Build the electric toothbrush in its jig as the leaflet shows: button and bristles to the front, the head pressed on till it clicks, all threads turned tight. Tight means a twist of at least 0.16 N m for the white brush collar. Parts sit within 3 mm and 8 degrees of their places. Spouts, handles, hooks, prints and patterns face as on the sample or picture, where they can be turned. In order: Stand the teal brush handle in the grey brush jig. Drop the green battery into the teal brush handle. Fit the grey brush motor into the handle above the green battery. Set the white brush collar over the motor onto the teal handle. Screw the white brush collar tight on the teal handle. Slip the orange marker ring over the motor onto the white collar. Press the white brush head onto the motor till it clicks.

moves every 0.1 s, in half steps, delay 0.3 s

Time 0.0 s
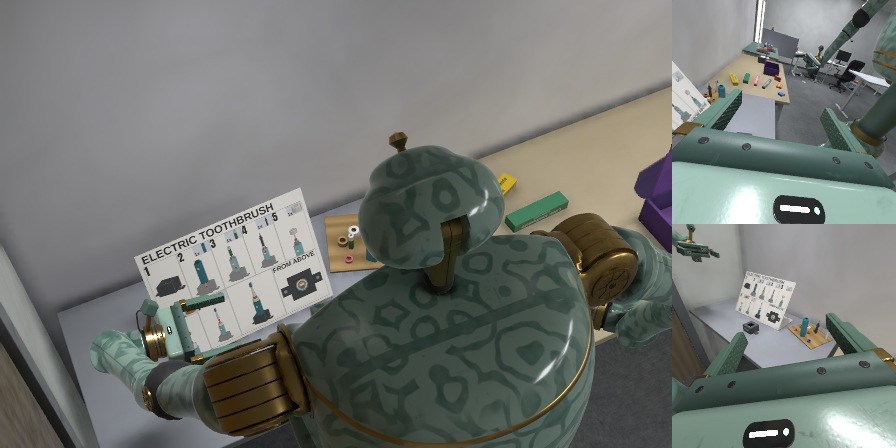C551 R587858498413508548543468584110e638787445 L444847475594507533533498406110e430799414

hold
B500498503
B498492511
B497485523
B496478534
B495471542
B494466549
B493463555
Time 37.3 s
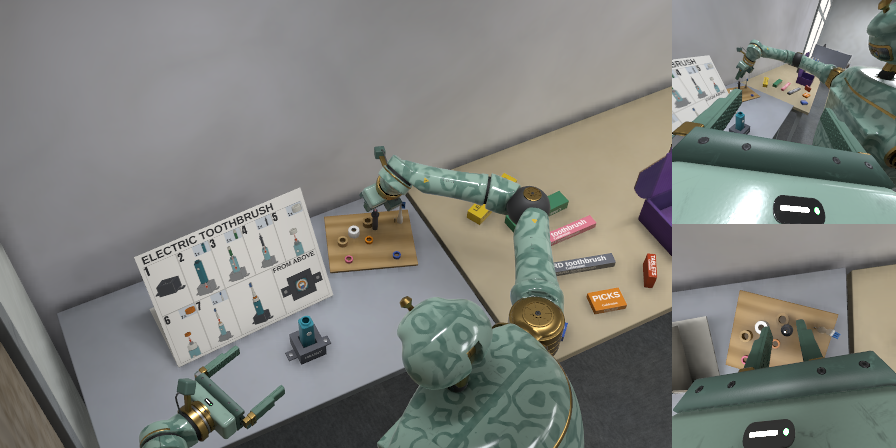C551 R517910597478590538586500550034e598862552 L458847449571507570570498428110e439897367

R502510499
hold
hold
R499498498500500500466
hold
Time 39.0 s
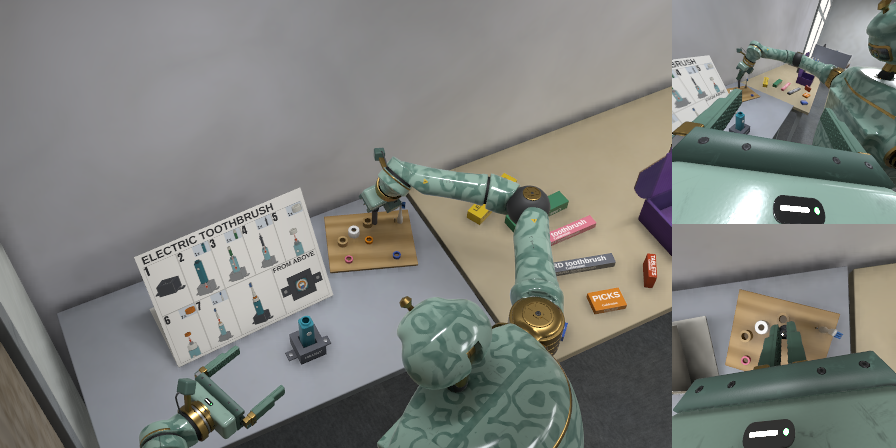C551 R517907597478590538586500550010e598861552 L458847449571507570570498428110e439897367

R458472413500480500500
R456472407500478500500
R456472405498476501500
R454472406498476501500
R454472406500476500500
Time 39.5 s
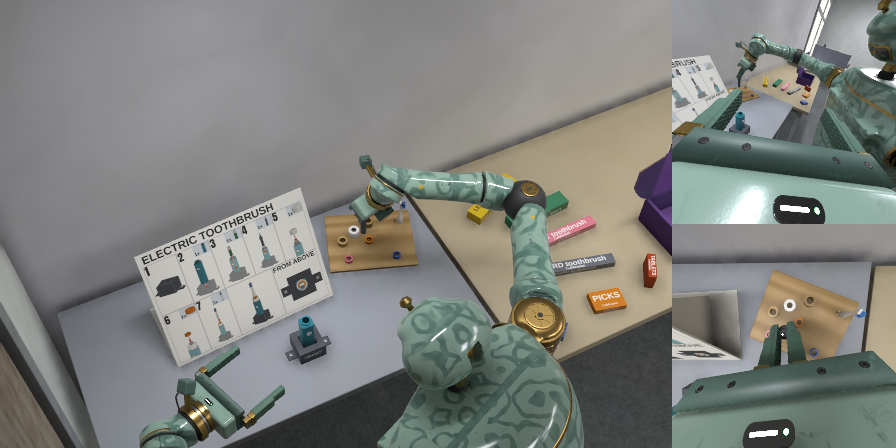C551 R508898579473590534578499563010e595857553 L458847449571507570570498428110e439897367

R456472405500478500500
R456472405500478500500
R456474407498476501500e450474492
R456472407498476501500e450474490
R456472407500478500500
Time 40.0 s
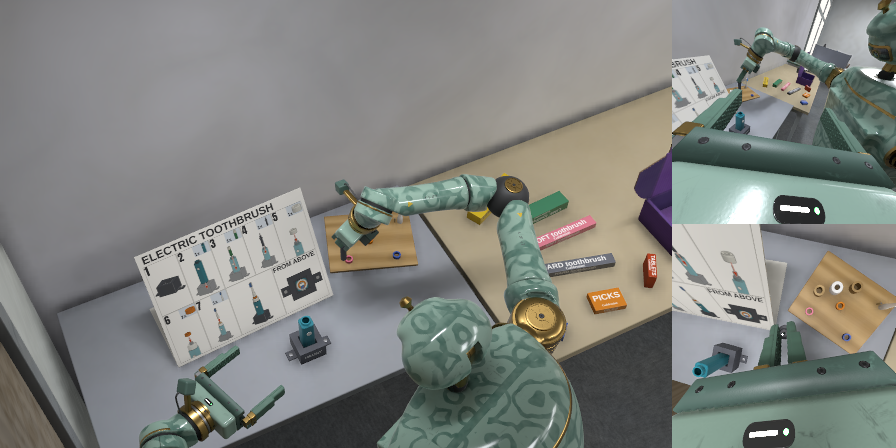C551 R494890551466590527561499579010e582852552 L458847449571507570570498428110e439897367

R456472405500478500500
R456472405500476500500
R457474409498476501500
R463482420498480501500
R471496436500486500500
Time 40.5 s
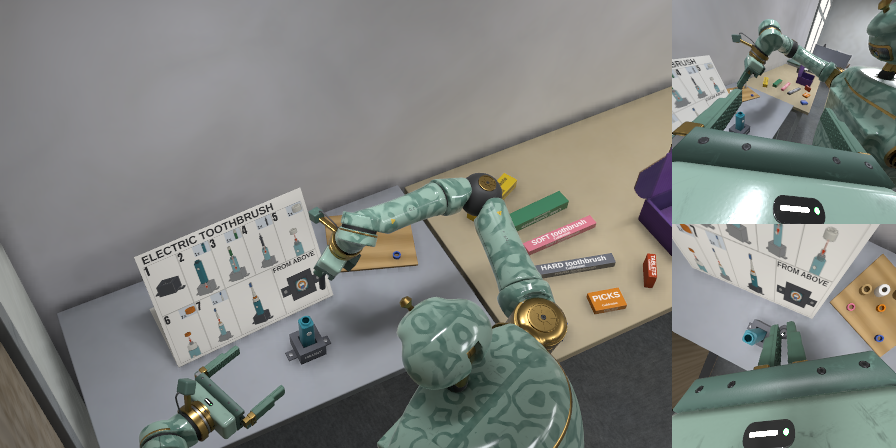C551 R483883528461590520544500590010e570846549 L458847449571507570570498428110e439897367

R482510462500490500500
R493518481
R500514494
hold
hold
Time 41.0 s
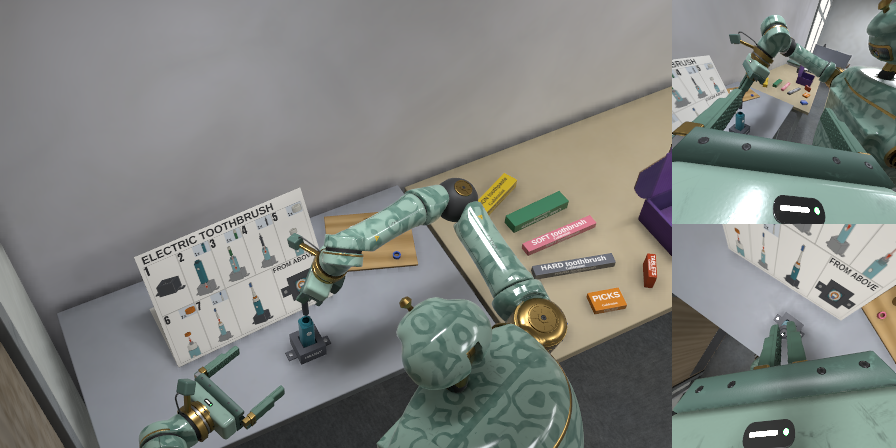C551 R474882512459590514531500595010e556844544 L458847449571507570570498428110e439897367

hold
R500506500499500503500
R500512500
R501516502
R500518500
R500520500
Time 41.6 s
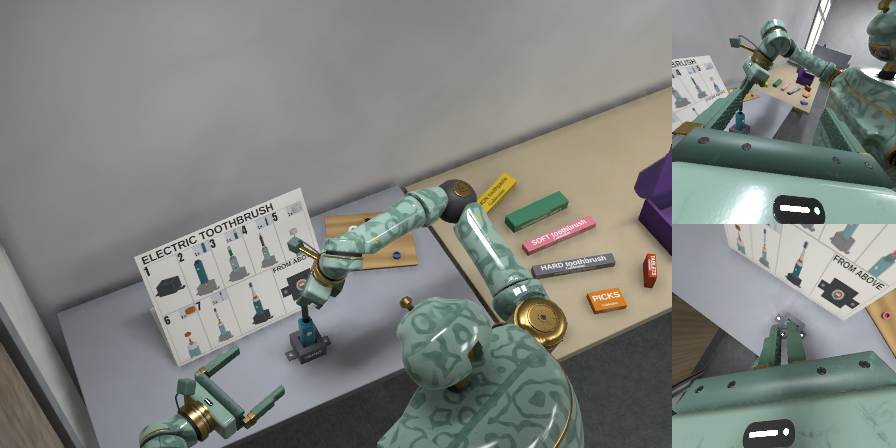C551 R474884511459590513531500595010e556845545 L458847449571507570570498428110e439897367

R502522499
R502530499
R500538500
R500542500
R502540499
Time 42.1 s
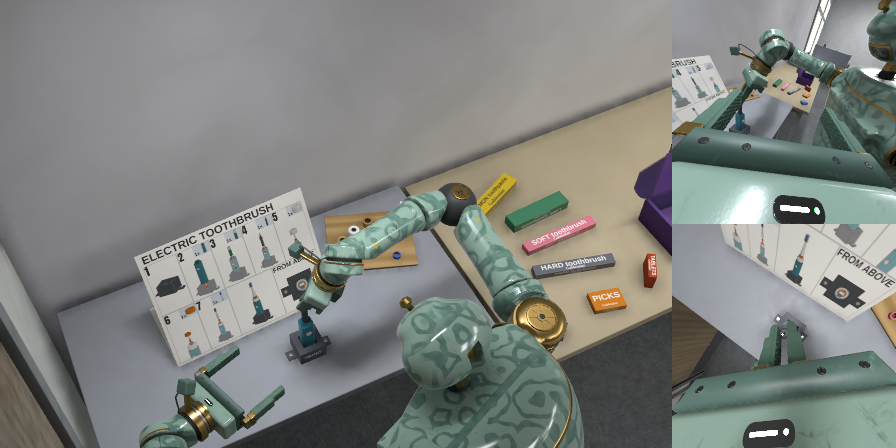C551 R474890512458590513531501595010e556850545 L458847449571507570570498428110e439897367

R502530499
R502518499
hold
hold
hold
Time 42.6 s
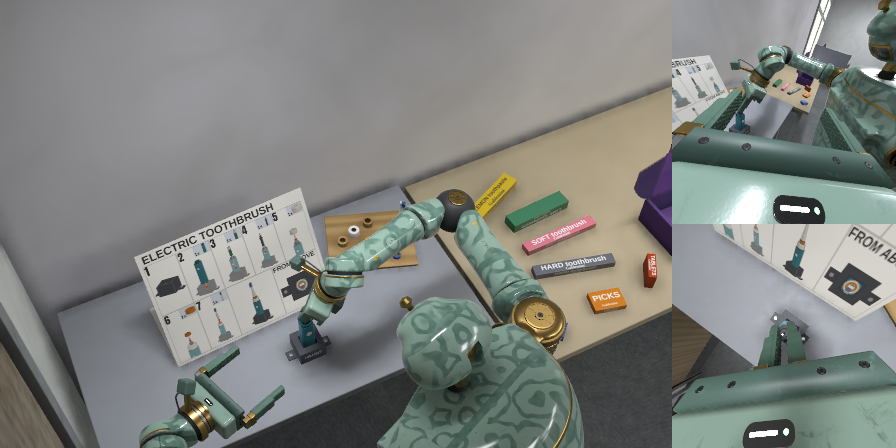C551 R474900512458590513531501595010e556855546 L458847449571507570570498428110e439897367

R500490500
R500476500
R500464500
R502456499
R502454499
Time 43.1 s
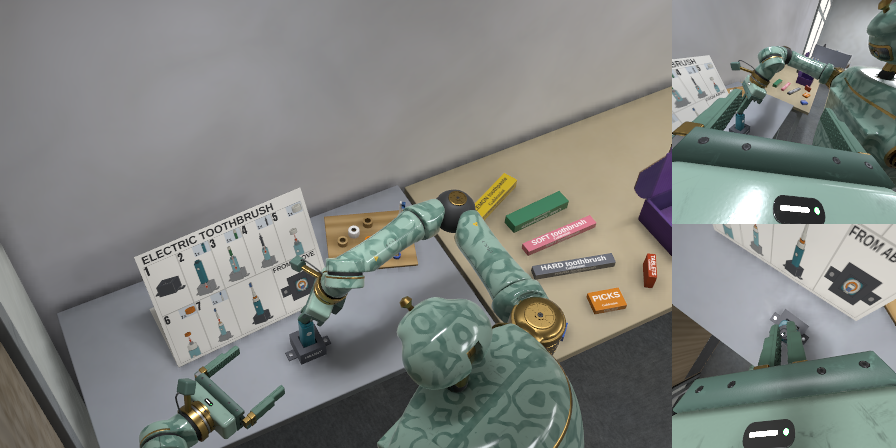C551 R474898512458590513531501595010e556854546 L458847449571507570570498428110e439897367

R500456500
R500464500497500499500
R500470500
R502484499
hold
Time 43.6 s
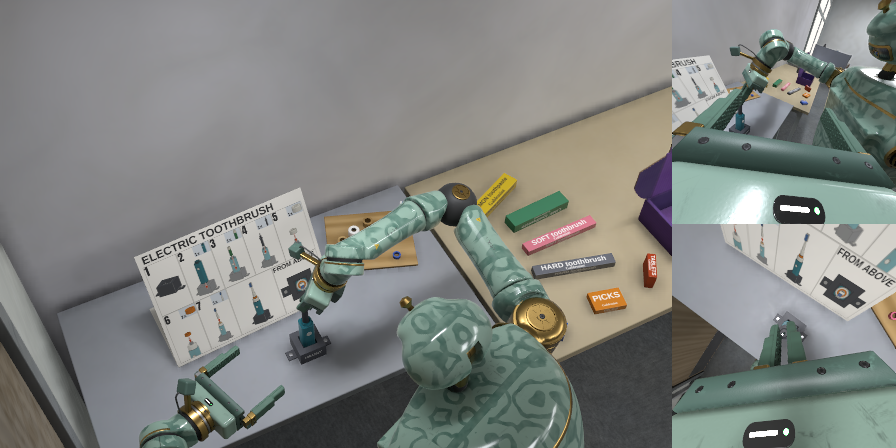C551 R474888512458590513531501595010e556849545 L458847449571507570570498428110e439897367

R500498500
hold
hold
R503502497503500501500
R503508497
R501514497503500501500
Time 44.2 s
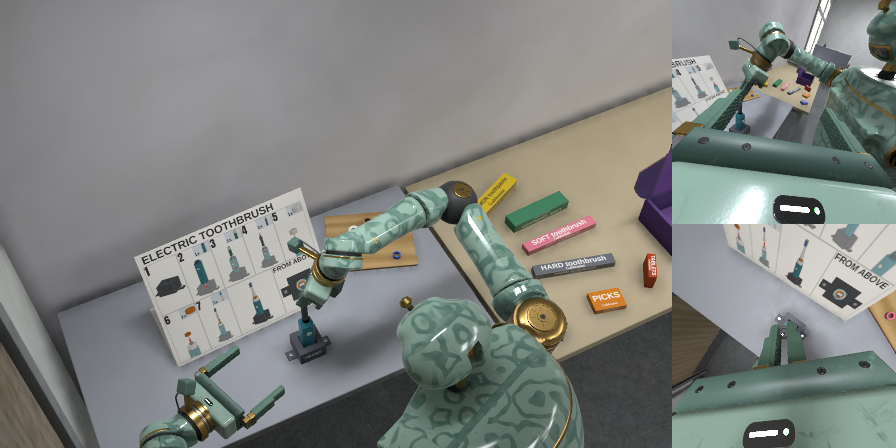C551 R474885512459590512531502595010e556847545 L458847449571507570570498428110e439897367

R502520499
R502530499
R500540500
R500544500
R502542499
